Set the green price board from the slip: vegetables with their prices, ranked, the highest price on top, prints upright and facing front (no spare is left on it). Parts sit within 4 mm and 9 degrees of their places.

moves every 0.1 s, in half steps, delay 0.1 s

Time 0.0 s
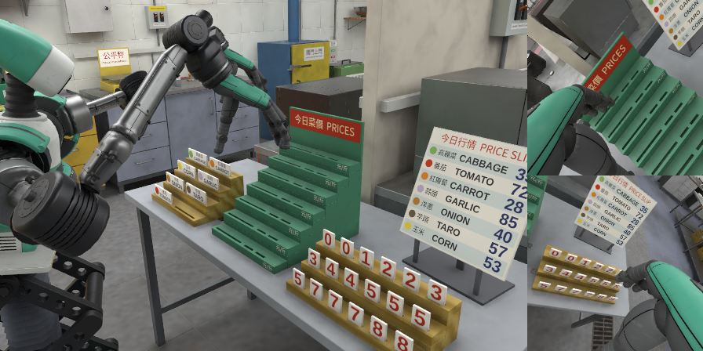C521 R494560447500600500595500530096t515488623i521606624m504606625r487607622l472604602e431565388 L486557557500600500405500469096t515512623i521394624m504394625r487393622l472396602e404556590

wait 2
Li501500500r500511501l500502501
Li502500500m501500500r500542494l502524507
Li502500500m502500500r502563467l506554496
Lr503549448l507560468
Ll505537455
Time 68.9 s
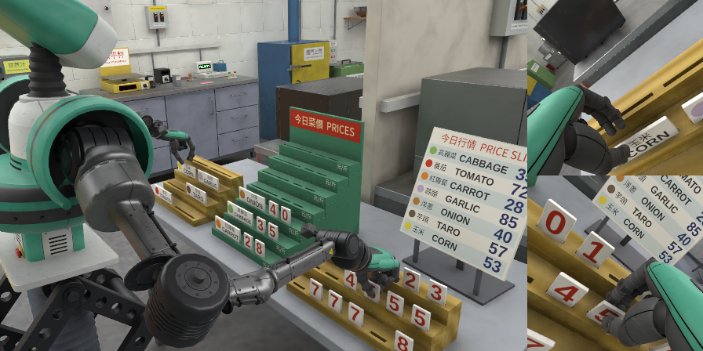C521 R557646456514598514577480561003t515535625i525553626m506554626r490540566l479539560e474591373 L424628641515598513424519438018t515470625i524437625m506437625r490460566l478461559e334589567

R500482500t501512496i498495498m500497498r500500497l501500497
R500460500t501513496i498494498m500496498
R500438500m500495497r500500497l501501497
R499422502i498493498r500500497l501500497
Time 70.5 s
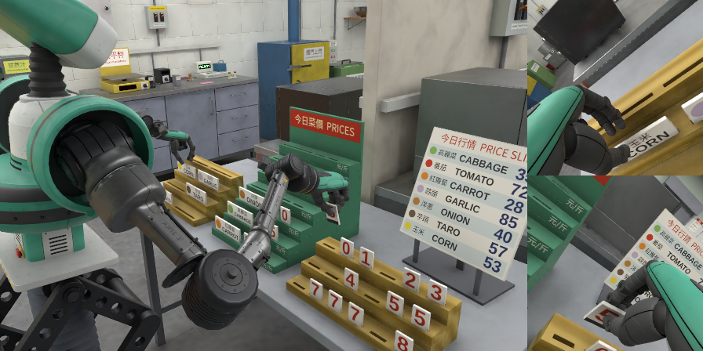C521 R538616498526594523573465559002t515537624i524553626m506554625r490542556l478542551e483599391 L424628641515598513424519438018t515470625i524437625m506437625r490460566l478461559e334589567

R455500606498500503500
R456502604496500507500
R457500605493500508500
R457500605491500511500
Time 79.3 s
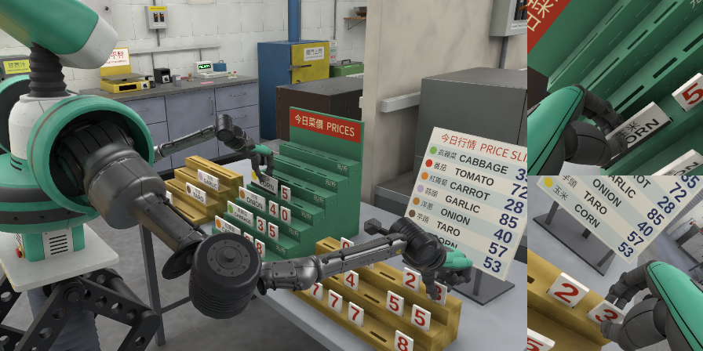C521 R586637441514598513577481561018t515530625i524563625m506563625r490541566l479539560e486588384 L497624575506599513419512443001t515461625i524444626m506445626r490458556l478458551e392601557

L495510504492500493500
L496504507492500493500
L498502503
hold
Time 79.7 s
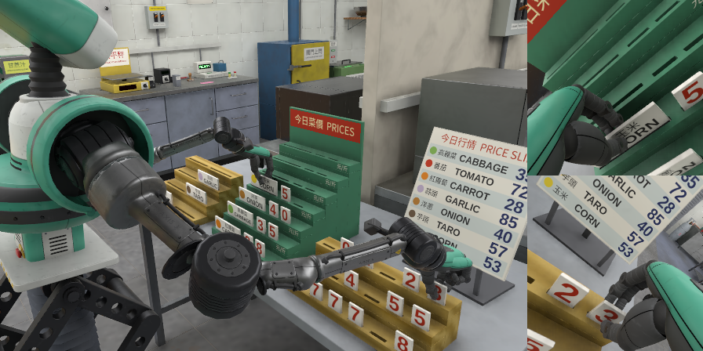C521 R586637441514598513577481561018t515530625i524563625m506563625r490541566l479539560e486588384 L497626575509599509419513442001t515461625i524444626m506445626r490457556l478458551e390603556

hold
Rt500503500i500498500m500497500 L500504500t500491497i499505498m500505498
Rt500506500i500496500m500495500 L498508499t500497499i500502499m500502499
Ri500496500m500495500 L498508499t500501500i500499500m500499500
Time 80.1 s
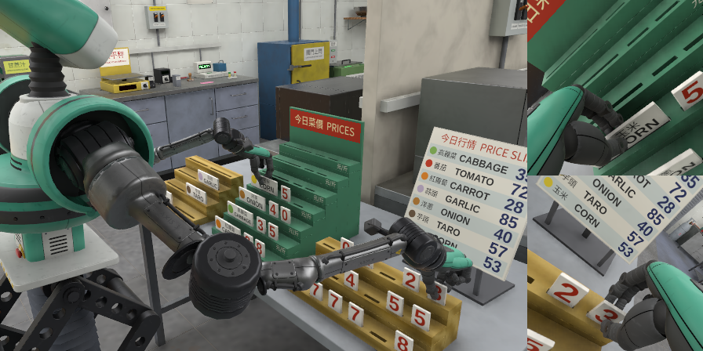C521 R586637441514598513577481561015t515532625i524562625m506562625r490541566l479539560e486588384 L497627575509599509419513442002t515461625i524444625m506445626r490457556l478458551e390603556

Rt500505500i500495500m500495500 Lt500501500i500498500m500498500
Rt500505500i500495500m500495500 Lt500501500i500498500m500498500
Rt500505500i500495500m500495500 L500496500t500502500i500497500m500497500
Rt500500499i500495500m500500499 L499478502t500506500i500495500m500495500r500501501l500501501
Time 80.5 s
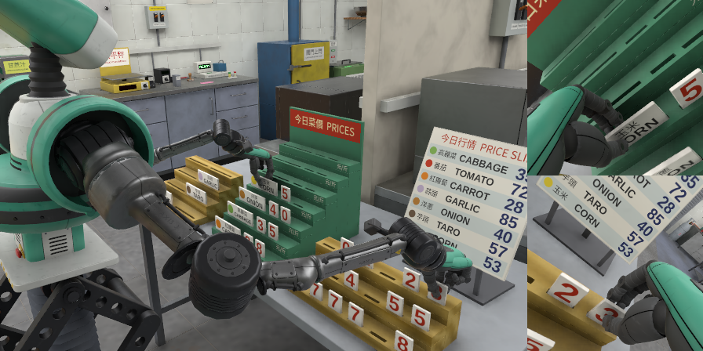C521 R586637441514598513577481561004t515537625i524556626m506556626r490541566l479539560e486588384 L497627575509599509419513442006t515463625i524442625m506443626r490457556l478458551e390603556

R498496499t500504499i499499500m500498499 L494460503t500507500i500494500m500494500r500501502
R498480499t501509497i499498499m500496498r500500499l500500499 L468450516t500505499i500497500r500502506l500502505
R500458500t502514496i499497498m500494498r500500497l500500497 L439456529501498498500r500501504l500501504
R499432502i499495497l501500497 L415480543
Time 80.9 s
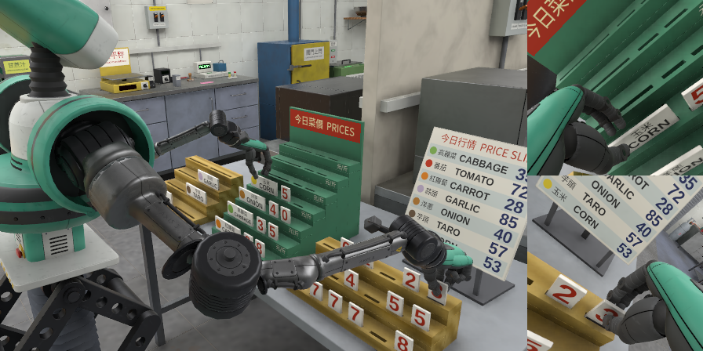C521 R586634441514598513577481561003t515538625i524556626m506555625r490541565l479539559e486588383 L493619577510599509419513442018t515469625i524436625m506436626r490459560l478460554e389602558

R493416508i499494498r500500497 L403506547501498498500r500502503l501501503
R481408528501498498500t501512496m499494497r500500497l501501497 L400522548501496498500r500502503
R467418553 L400524548502496497500r500501503l501501503e390498517
R453446577501500498500r500500497l500500498 L400524548
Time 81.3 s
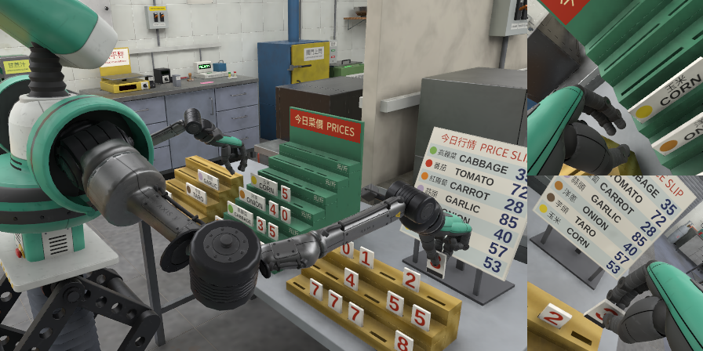C521 R583618445515598513576480562002t515539625i524555626m506555625r490540561l479540555e487582380 L473621586512599510421516440018t515470624i524436625m506436626r490461564l479461558e370604562

R444476592501500498500r500500497l500500498 L400524548501498498500r500499501
R439498601504500498500 L403526547501498498500r500499501l500499501
R439504601 L405530549502496497500r500499501
R439506601r499501498l500501499 L409538544
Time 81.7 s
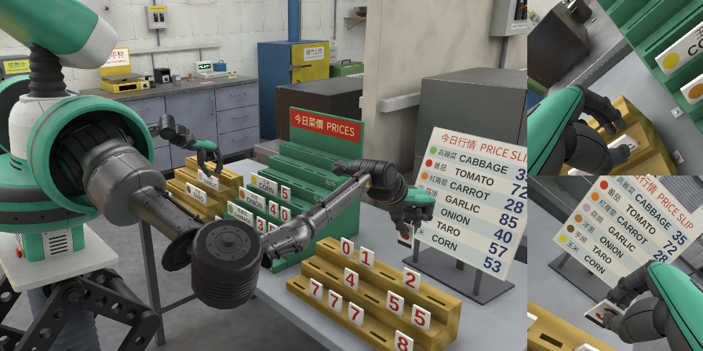C521 R572613463516598514576478561002t515539625i524555626m506555625r490540558l479540553e487582381 L453626596514598512422518440018t515470624i524436625m506436626r490460565l479461559e347601564

R438504603 L420546539501498498500
R438504603 L448550525
R439504601r500502499l500501499 L474548513
R439506601 L493530505
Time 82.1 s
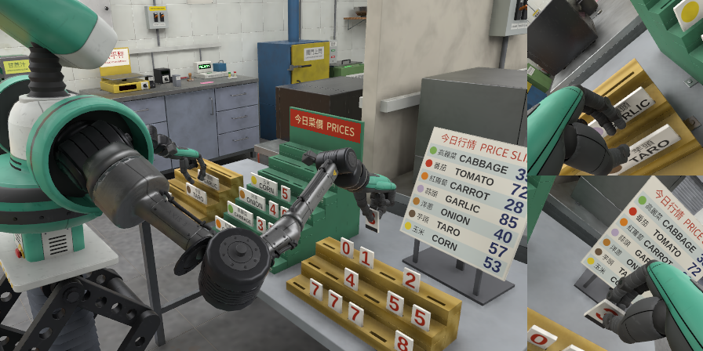C521 R559614484517598515576478561002t515539625i524555626m506555625r490541557l478541552e489590390 L439635603515598513423520439018t515470624i524436625m506436626r490460566l479461560e330594562

R439506601499498502500 L497512501
R439504601498498503500 L500500500
R439502601497500505500
R439504601497500505500
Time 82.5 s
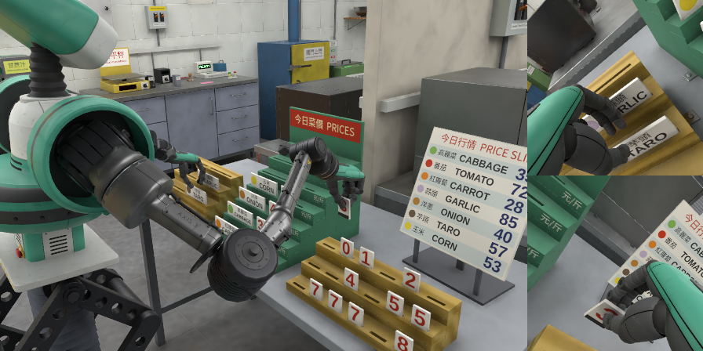C521 R546615505515598514576480562002t515539625i524555626m506555625r490543556l478542551e491597405 L438638603515598513423520439018t515470624i524436625m506436626r490460566l479461560e330595561

R439504601495500504500
R439504601495500504500e501506593
R439504601497500505500e498500594
R443508598497500505500
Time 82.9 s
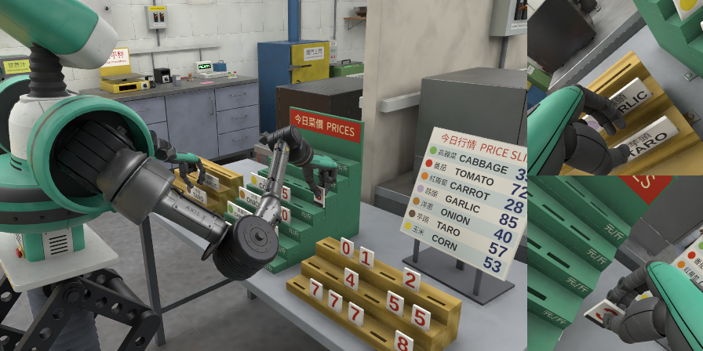C521 R533616525512599511577484562002t515539625i524555626m506555625r490543556l478542551e491600424 L438638603515598513423519439018t515470624i524436625m506436626r490460566l479461560e330595561

R445514591496500507500
R459526566
R474534540499500502500
R490526517
